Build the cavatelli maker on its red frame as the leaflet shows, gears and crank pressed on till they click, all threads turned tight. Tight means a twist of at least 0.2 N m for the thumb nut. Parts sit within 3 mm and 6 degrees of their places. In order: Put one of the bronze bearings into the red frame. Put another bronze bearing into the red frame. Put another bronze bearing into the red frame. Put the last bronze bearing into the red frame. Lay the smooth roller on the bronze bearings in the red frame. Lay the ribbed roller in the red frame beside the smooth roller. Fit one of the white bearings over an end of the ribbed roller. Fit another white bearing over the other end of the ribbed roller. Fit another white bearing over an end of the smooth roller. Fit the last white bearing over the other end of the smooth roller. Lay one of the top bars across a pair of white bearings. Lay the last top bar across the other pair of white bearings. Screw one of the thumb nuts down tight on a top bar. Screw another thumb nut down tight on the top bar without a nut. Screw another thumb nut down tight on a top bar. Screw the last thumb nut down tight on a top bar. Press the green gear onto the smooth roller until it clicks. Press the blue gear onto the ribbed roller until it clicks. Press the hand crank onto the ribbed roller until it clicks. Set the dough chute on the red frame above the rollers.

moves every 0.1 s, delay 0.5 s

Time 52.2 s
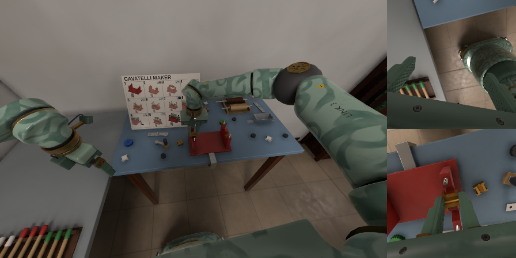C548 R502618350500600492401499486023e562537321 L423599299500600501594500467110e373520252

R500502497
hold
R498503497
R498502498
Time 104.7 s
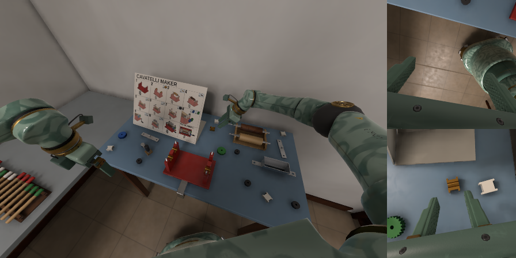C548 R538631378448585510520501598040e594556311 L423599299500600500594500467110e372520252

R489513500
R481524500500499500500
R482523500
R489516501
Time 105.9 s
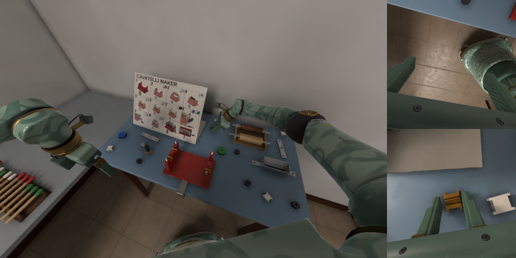C548 R529643380448585511520500598023e581565313 L423599299500600500594500467110e373520252

R496462482500486500500
R494463469499477500500
R493466460499471500500
R492468455499468500500
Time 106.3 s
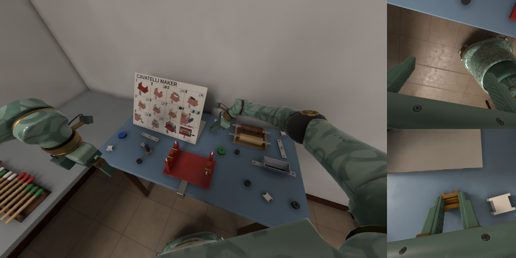C548 R529643380448585511520500598024e581565313 L423599299500600500594500467110e373520252

R492471449500466500500e511478500
R492474446500465500500
R493476445499464500500
R493479444499464500500
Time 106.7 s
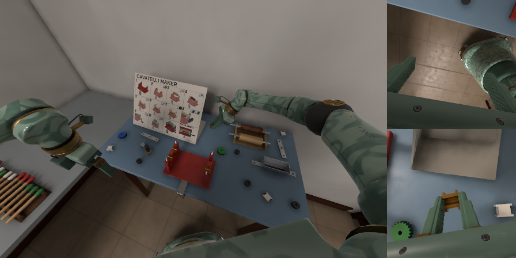C548 R528628371447585499497500600024e590556313 L423599299500600500594500467110e373520252

R493481443499464500500
R494486442499464499500
R494495447499468499500
R495505455499474500500
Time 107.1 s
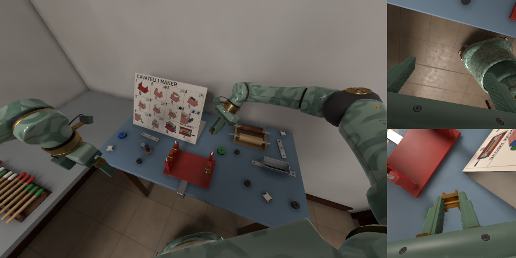C548 R525616350454585475450499587024e595547312 L423599299500600500594500467110e373521252

R497515471499484500500
R499520487500492500500
R499514497
hold
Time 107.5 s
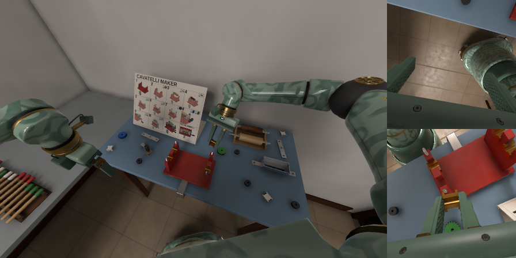C548 R522610327473585455414500551024e596541313 L423599299500600500594500467110e373521252

hold
hold
R500500500499500500500
R499502500497500499500
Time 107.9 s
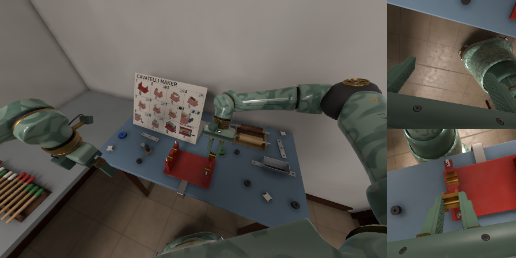C548 R521616317483585450405500532024e592543314 L423599299500600500594500467110e373521252

R497503500495500498500
R497504500495500498500
R497504500495499499500
R499504500
R500504500
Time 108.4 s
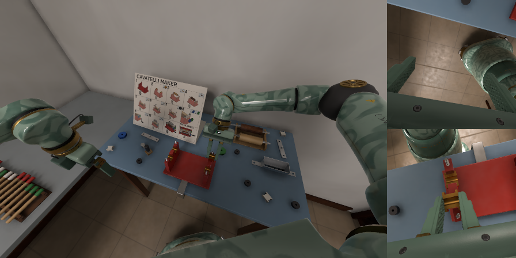C548 R521616317483585450405500532024e592544314 L423599299500600501594500467110e373521252

R501503500
R502502501
R503502501
R504503502
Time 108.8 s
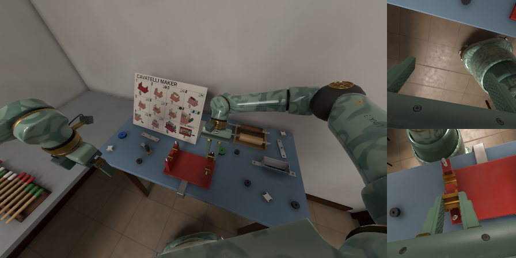C548 R520618317485581443405505532024e587546316 L423599299500600500594500467110e373521252

R503504501503501499500
R502504500505501500500
R501504500
R501505500502500500500
